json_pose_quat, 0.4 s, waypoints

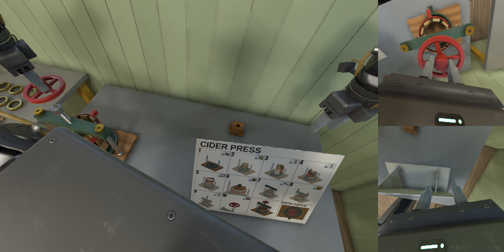R 520 -182 313, 0 -1 -100, 63 -78 0, 46. L 235 598 364, 4 1 -100, 27 96 2, 31. Base. Camera 114 33 683, 50 27 -82, 47 -88 0
{"right": {"position": [0.520, -0.182, 0.313], "rotation": [0.003, 0.943, 0.331, -0.002], "gripper": 0.046}, "left": {"position": [0.235, 0.598, 0.364], "rotation": [0.017, 0.139, 0.990, 0.010], "gripper": 0.031}, "base": [0.000, 0.000, 0.000]}

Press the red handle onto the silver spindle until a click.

{"right": {"position": [0.520, -0.181, 0.313]}, "left": {"position": [0.215, 0.578, 0.344], "rotation": [0.000, 0.113, 0.994, 0.000], "gripper": 0.000}}
